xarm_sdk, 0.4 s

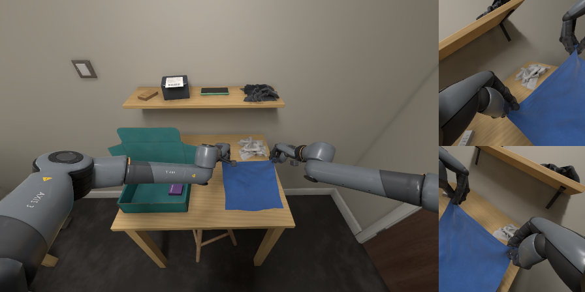R 649 -248 906, 14 26 -96, 93 31 22, 0, tips 16 46 120, 24 54 124, 6 54 124, -13 49 121. L 651 -33 906, 17 -19 -97, -95 23 -21, 0, tips 13 -51 121, 23 -44 122, 6 -57 129, -13 -47 121. Base. Head 0 42. Camera 134 0 1461, 74 0 -67, 0 -100 0
right.set_servo_cartesian([648.9, -247.8, 906.5, 167.3, -11.4, 111.2])
right.set_gripper_position(0)
right.move_thumb(16.3, 46.3, 120.2)
right.move_index(24.1, 54.3, 124.2)
right.move_middle(5.6, 53.8, 123.7)
right.move_ring(-12.7, 49.0, 121.2)
left.set_servo_cartesian([650.5, -33.5, 906.1, -167.6, -8.0, -105.4])
left.set_gripper_position(0)
left.move_thumb(12.6, -51.1, 120.7)
left.move_index(23.2, -43.6, 122.2)
left.move_middle(5.6, -56.7, 129.0)
left.move_ring(-12.6, -47.3, 121.3)
base.move(0.0, 0.0, 0.0)
head.move(0.0, 42.0)

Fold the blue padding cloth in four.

right.set_servo_cartesian([654.6, -248.0, 902.8, 167.2, -11.3, 111.2])
right.move_thumb(20.3, 63.4, 112.0)
right.move_index(23.2, 39.3, 117.2)
right.move_middle(5.6, 46.5, 120.4)
right.move_ring(-12.9, 49.8, 121.3)
left.set_servo_cartesian([655.2, -32.9, 901.1, -167.5, -7.9, -105.4])
left.move_thumb(20.2, -72.4, 109.6)
left.move_index(22.0, -33.6, 117.5)
left.move_middle(5.6, -38.3, 119.3)
left.move_ring(-13.1, -47.7, 121.3)
base.move(-0.1, 0.0, 0.0)
head.move(-0.1, 42.0)
